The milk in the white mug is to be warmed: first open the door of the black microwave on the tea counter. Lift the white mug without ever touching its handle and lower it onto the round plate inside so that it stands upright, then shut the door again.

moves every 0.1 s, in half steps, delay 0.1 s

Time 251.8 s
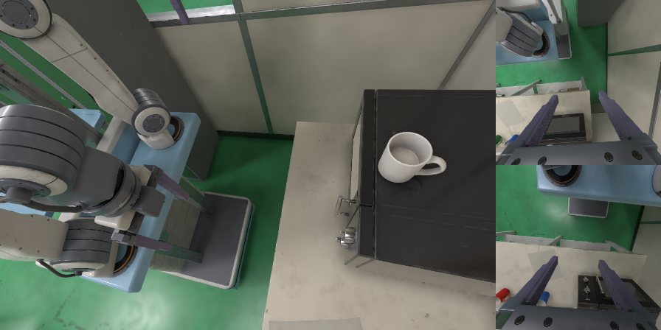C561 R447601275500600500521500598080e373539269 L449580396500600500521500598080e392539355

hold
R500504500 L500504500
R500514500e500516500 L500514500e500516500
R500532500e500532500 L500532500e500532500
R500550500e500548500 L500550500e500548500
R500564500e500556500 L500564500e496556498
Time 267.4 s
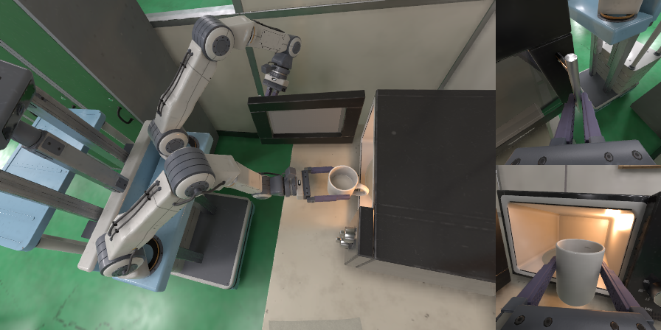C561 R536682319600505500500500400077e444612304 L473685393453564439421500561012e454602398

hold
hold
hold
R514500502
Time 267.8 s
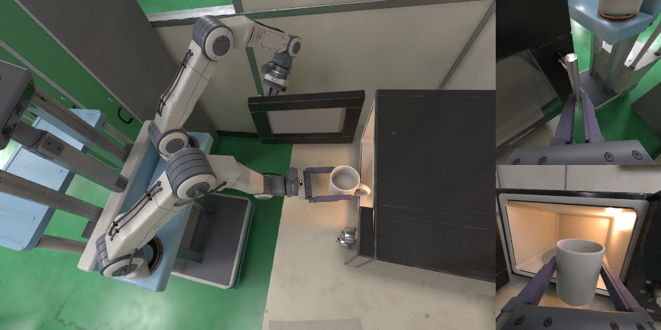C561 R537682319600505500500500400077e445613304 L473685393453564439421500561012e454602398

R534502501
R564504502
R592506503
R611506504
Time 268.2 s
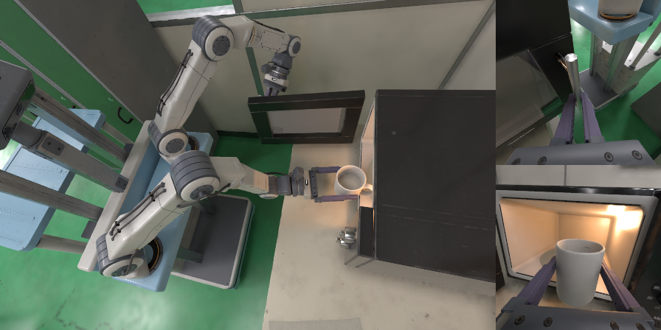C561 R543683319600505499499500400077e446615303 L473685393453564439421500561012e454602398

R622508503
R625508502
R624508503
R615508504
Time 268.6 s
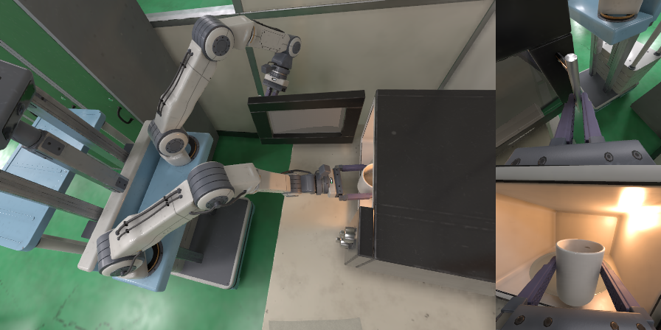C561 R561685320600505499499500400077e452625301 L473685393453564439421500561012e454601398

R604508504
R587506503
R571506501
R551508502
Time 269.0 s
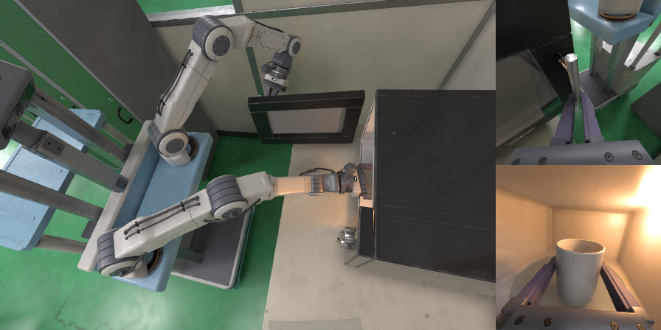C561 R577686320600506499499500400077e456640299 L473685393453564439421500561012e454601398

R534512501
R519514501
R508512501
R504508502
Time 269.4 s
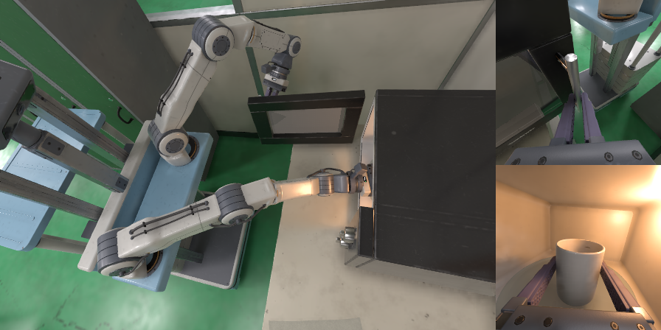C561 R583689320600505500500500400077e457651298 L473685393453564439421500561012e454601398

hold
R500502500
hold
hold
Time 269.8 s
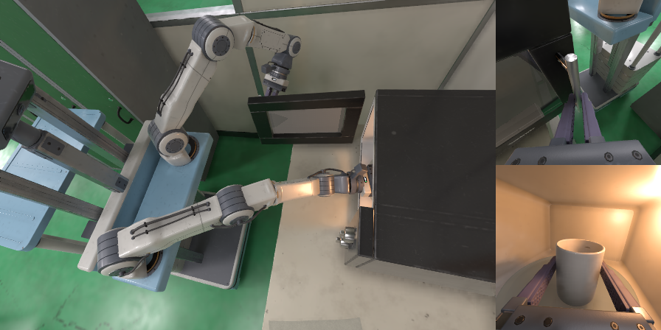C561 R583689320600505500500500400077e457654298 L473685393453564439421500561012e454602398

R500502500500500500510
hold
R498502499
R491500501
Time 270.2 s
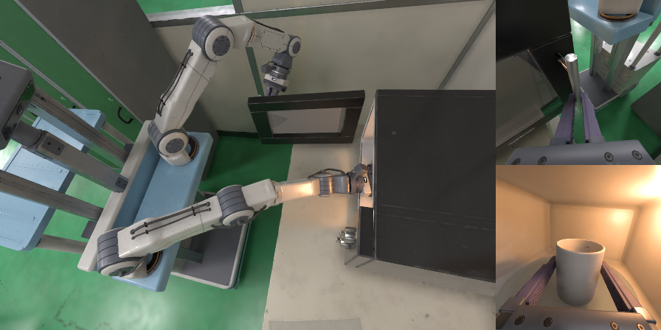C561 R583689320600505500500500400080e457654298 L473685393453564439421500561012e454602398

R480498501
R465496501
R448494500
R426492500
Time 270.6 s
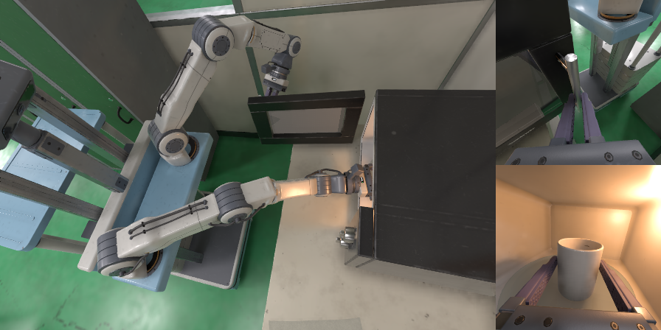C561 R581689320600505500500500400080e457650298 L473685393453564439421500561012e454602398

R408488499
R390484498
R376482497
R366478495
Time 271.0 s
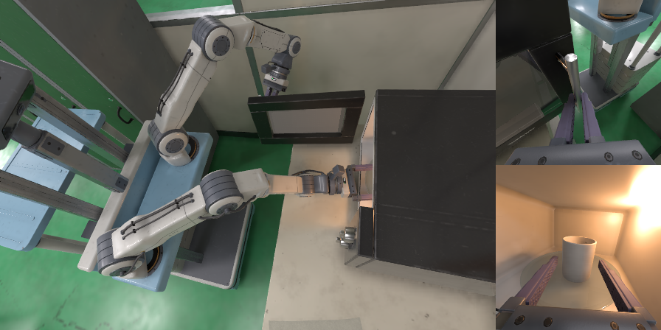C561 R566687320600505500500500400080e455634300 L473685393453564439421500561012e454602398

R362478493
R379480494
R405484494
R441490495
